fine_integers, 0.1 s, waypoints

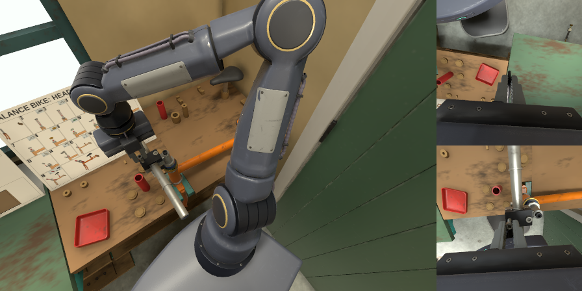R 348 -145 1045, 0 0 -100, -29 -96 0, 12. L 331 210 1081, 0 0 -100, 22 98 0, 5. Base. Camera 15 -55 1512, 34 -43 -83, -78 -62 0
34821,-14458,104527,-31060,4683,4,1185,33112,20965,108058,-3464,-31200,-12,548,0,0,0

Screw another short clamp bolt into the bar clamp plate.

34852,-14485,103485,-31019,4685,-13,4,33126,21041,108052,-3465,-31206,-5,33,-22,-9,0
